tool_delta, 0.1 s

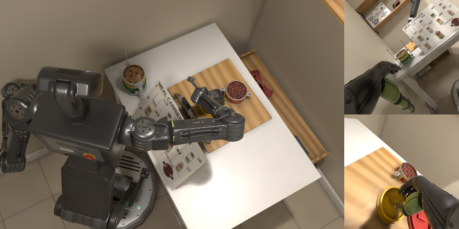R 254 1583 742, 0 100 0, 86 0 50, 25, tips 15 27 125, 21 67 125, 4 67 125, -12 68 121, -28 70 110. L -460 1506 723, 35 93 13, -86 37 -35, 96, tips 15 12 123, 21 -106 124, 4 -106 125, -13 -107 122, -28 -104 102. Base. Camera 1650, 4 92 39, 100 -4 0

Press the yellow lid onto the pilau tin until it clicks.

R498499511500500500501t500500500i500500500m500500500r500500500l500500500 L500500500 B500500500
